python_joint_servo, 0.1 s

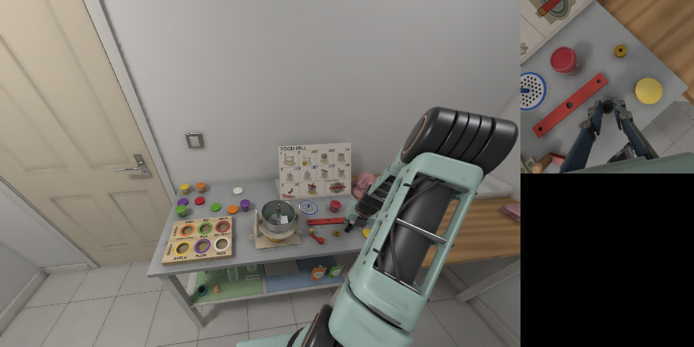R joints 48 39 7 111 3 12 -18, 449 -348 889, 28 -14 -95, -46 -89 0, 23. Torso joints 405. Base. Camera 7 124 1557, 80 -10 -59, -13 -99 0
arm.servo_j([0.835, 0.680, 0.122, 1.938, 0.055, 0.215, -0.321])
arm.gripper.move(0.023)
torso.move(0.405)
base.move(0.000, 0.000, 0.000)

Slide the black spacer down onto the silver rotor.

arm.servo_j([0.833, 0.670, 0.122, 1.940, 0.056, 0.222, -0.319])
arm.gripper.move(0.014)
